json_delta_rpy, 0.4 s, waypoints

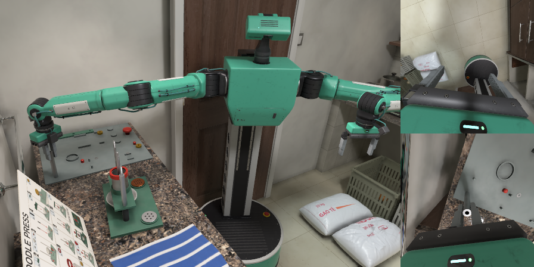R 346 -904 116, -1 0 -100, -85 53 1, 17. L 448 316 188, 0 0 -100, 0 -100 0, 110. Base. Camera 1448 -392 814, -88 7 -47, 7 100 3

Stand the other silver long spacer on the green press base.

{"right": {"position": {"x": 0.8, "y": -0.5, "z": 9.6}, "grip": 0.00}, "left": {"position": {"x": 0.0, "y": 0.2, "z": -0.1}, "rotation": {"roll": -0.1, "pitch": -0.1, "yaw": 0.0}}}
